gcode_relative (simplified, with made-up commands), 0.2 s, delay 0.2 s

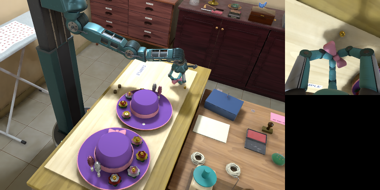R 672 162 40, 0 0 -100, -14 -99 0, 10, tips 0 -8 135, 20 12 135, -8 4 135. Base. Camera 931 -1026 1001, -28 68 -68, 90 42 5

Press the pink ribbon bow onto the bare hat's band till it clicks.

G91 G1 X-0.1 Y-41.1 Z25.6 A-0.1 B0.4 C-3.0 S0.0
